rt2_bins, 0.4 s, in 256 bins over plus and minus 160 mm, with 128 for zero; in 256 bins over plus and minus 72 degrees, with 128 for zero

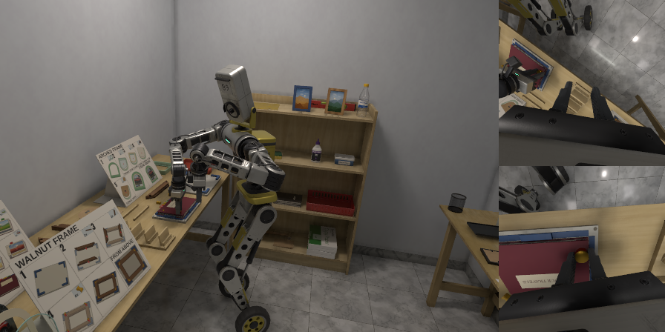R 381 113 49, 0 0 -100, 37 93 0, 24. L 338 368 237, -5 -26 -97, 19 95 -26, 36. Base. Camera 611 1634 846, -34 -88 -34, -94 34 6

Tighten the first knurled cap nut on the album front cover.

0 128 127 128 128 128 44 255 128 128 128 128 128 128 172 128 128 128
